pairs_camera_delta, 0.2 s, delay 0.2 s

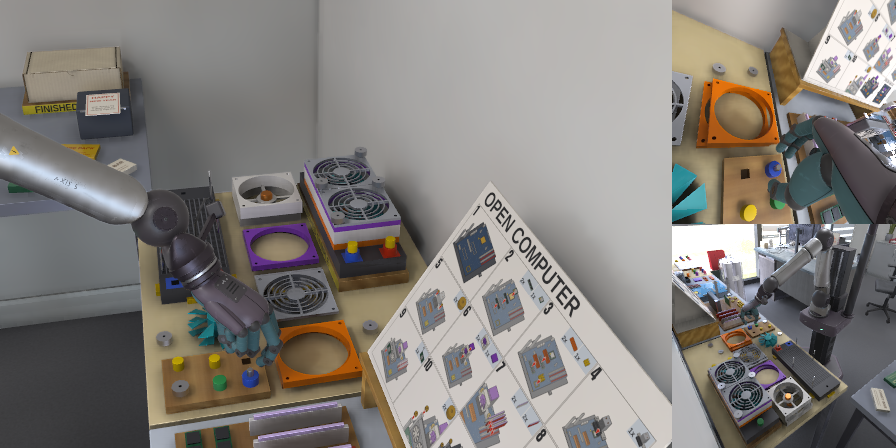R -129 182 1153, -3 84 55, 94 21 -28, 36, tips 15 21 124, 24 73 126, 6 73 126, -10 40 66, -21 39 60. Base. Camera 848, 2 -84 -54

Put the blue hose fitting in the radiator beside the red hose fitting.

position x=+4 y=+7 z=-10 rotation rx=-0.1 ry=-2.5 rz=-2.2 grip=+1 thumb thumb_x=+0 thumb_y=+0 thumb_z=+0 index index_x=+0 index_y=+0 index_z=+0 middle middle_x=+0 middle_y=+1 middle_z=+0 ring ring_x=+0 ring_y=+0 ring_z=-1 little little_x=+0 little_y=+0 little_z=+0 | base forward=+0 left=+0 turn_left=+0.0
